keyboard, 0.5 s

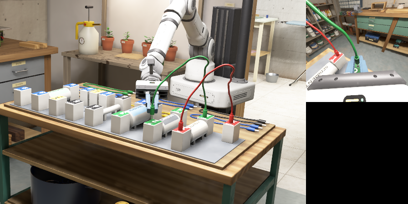R 22 435 1424, 5 44 -90, -100 0 -5, 13. Base. Camera 1424, 2 28 96, 100 -6 0

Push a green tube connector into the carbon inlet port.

> d1 f11 s1 k1 x13
